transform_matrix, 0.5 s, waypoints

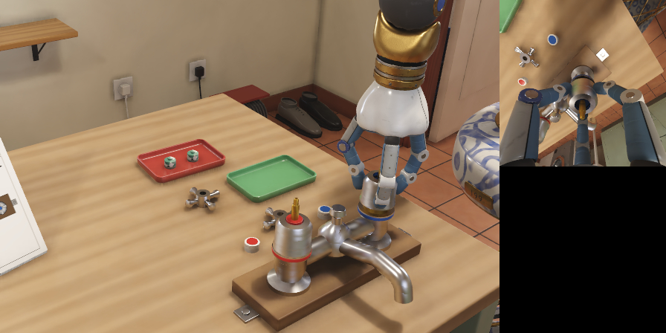R 456 66 106, 1 0 -100, -43 90 0, 37, tips 0 -27 146, 23 13 146, -23 13 146. Camera 970 633 556, -42 -76 -50, -88 47 4
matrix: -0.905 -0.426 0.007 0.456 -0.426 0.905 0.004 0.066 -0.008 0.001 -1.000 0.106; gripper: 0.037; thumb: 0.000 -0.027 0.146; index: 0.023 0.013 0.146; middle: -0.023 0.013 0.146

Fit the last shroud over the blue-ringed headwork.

matrix: -0.905 -0.426 0.008 0.456 -0.426 0.905 0.004 0.067 -0.009 0.000 -1.000 0.096; gripper: 0.022; thumb: 0.000 -0.010 0.139; index: -0.001 0.001 0.134; middle: 0.001 0.001 0.134
